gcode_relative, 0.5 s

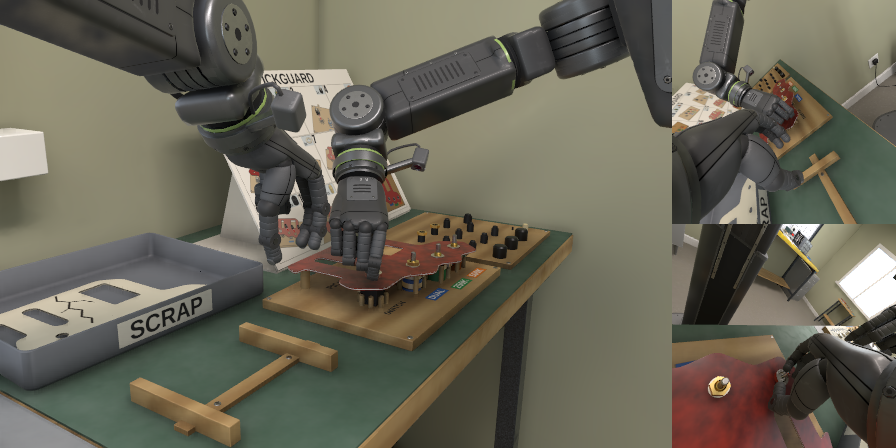R 432 43 30, -6 5 -100, -80 60 8, 8, tips 14 24 90, 15 53 91, 6 36 62, -8 34 55, -18 33 50. L 384 179 108, 0 0 -100, -38 92 0, 40, tips 13 -13 104, 20 -66 105, 6 -65 105, -8 -34 56, -18 -33 50. Base. Camera -69 461 273, 78 -57 -26, -59 -81 1

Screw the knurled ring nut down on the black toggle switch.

T1 G91 G1 X2.3 Y-6.4 Z0.2 A0.0 B-0.2 C-44.9 S0.0
T1 M100 (thumb) 1.0 6.5 -3.2
T1 M100 (index) 1.1 -7.4 -3.5
T1 M100 (middle) 0.0 0.3 -4.0
T1 M100 (ring) 0.6 -0.4 -3.0
T1 M100 (little) 0.9 0.6 -3.8
T2 G91 G1 X-0.2 Y-0.5 Z0.2 A0.0 B0.0 C0.0 S39.4
